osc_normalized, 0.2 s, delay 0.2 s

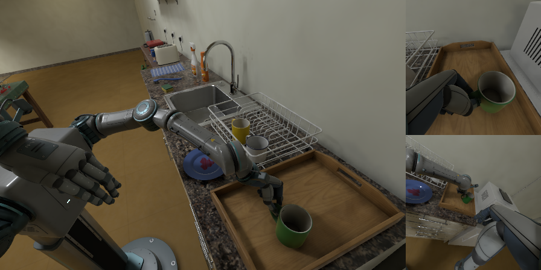R 353 -133 314, 0 1 -100, 100 4 0, 93, tips 15 -10 122, 21 103 119, 4 105 123, -13 105 119, -28 101 98. L 756 -24 73, 19 -50 -84, -73 -65 22, 0, tips 20 -45 121, 16 -58 121, 7 -34 72, -8 -28 65, -17 -31 57. Camera 633 -332 593, -15 78 -61, 99 11 -11

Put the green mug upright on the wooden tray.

[0.000, 0.000, 0.000, 0.000, 0.000, 0.000, -1.00, 0.000, 0.000, 0.000, 0.000, 0.000, 0.000, 0.000, 0.000, 0.000, 0.000, 0.000, 0.000, 0.000, 0.000, 0.000, 0.000, 0.000, 0.000, 0.000, 0.000, 0.000, 0.62, -0.022, 0.078, 0.000, -0.003, -0.020, 0.001, 0.000, -0.011, 0.052, -0.004, -0.012, 0.046, -0.002, -0.005, 0.023]
